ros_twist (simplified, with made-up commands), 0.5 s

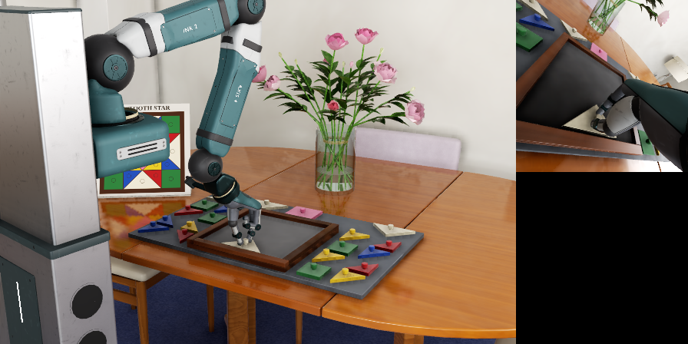R 389 -46 748, 0 1 -100, 98 -19 0, 3, tips 15 34 124, 16 59 125, 7 45 65. Base. Camera -628 -1034 1338, 70 65 -29, 68 -73 -1

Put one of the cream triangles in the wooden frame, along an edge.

twist: {linear: {x: -0.009, y: 0.000, z: 0.002}, angular: {x: 0.00, y: 0.00, z: 0.00}}
gripper: {position: 0.000}
thumb: {thumb_x: 0.003, thumb_y: 0.003, thumb_z: -0.001}
index: {index_x: 0.000, index_y: 0.000, index_z: 0.000}
middle: {middle_x: 0.000, middle_y: 0.000, middle_z: 0.000}
cmd_vel: {linear: {x: 0.000, y: 0.000}, angular: {z: 0.000}}
